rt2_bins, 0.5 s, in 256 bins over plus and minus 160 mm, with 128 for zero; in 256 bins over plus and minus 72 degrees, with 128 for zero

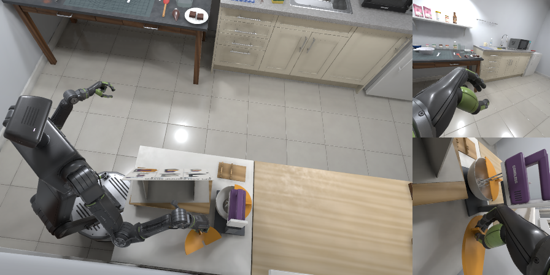R 288 -686 940, -24 -34 -91, 94 -32 -13, 3, tips 15 36 124, 23 54 125, 6 55 125, -10 42 56, -22 42 51. L 453 240 983, 58 -52 -63, -80 -53 -29, 26, tips 15 -26 125, 24 -67 125, 7 -67 126, -10 -40 66, -21 -39 60. Base. Camera 105 -762 2295, 37 27 -89, 70 -71 8

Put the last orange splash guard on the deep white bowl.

0 139 139 153 141 116 156 255 128 128 128 128 128 128 128 128 128 128 128 128 128 128 128 128 128 128 128 128 128 184 128 128 128 128 128 128 128 128 128 128 128 128 128 128 128 128 128 128
